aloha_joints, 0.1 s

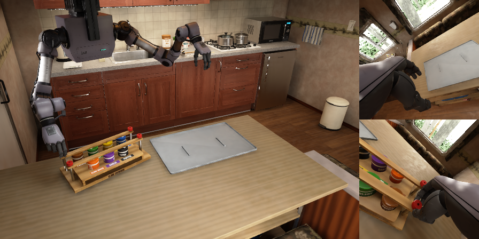R joints 11 24 101 21 -74 6, 538 -401 964, 1 -1 -100, 100 -2 1, 16, tips 14 31 124, 22 64 125, 5 61 124, -12 41 57, -27 38 52. L joints 34 44 109 45 -101 14, 538 459 1214, 0 0 -100, -100 -1 0, 66, tips 15 -6 125, 24 -88 125, 5 -87 126, -11 -40 66, -27 -38 59. Torso joints 789. Base. Camera 1632 -600 1673, -68 56 -48, 63 78 1
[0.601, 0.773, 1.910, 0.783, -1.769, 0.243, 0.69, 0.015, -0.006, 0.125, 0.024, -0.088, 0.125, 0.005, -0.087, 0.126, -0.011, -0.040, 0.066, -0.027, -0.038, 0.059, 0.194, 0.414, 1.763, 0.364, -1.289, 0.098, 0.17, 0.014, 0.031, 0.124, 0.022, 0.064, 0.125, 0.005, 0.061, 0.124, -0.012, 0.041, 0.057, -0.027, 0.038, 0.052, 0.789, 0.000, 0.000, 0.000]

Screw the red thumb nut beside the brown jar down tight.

[0.605, 0.770, 1.908, 0.779, -1.772, 0.240, 0.69, 0.015, -0.006, 0.124, 0.025, -0.088, 0.125, 0.005, -0.088, 0.125, -0.012, -0.040, 0.065, -0.027, -0.038, 0.059, 0.238, 0.239, 1.711, -0.085, -1.378, 0.511, 0.02, 0.018, 0.059, 0.113, 0.021, 0.049, 0.120, 0.005, 0.051, 0.120, -0.012, 0.043, 0.056, -0.027, 0.038, 0.052, 0.789, 0.000, 0.000, 0.000]
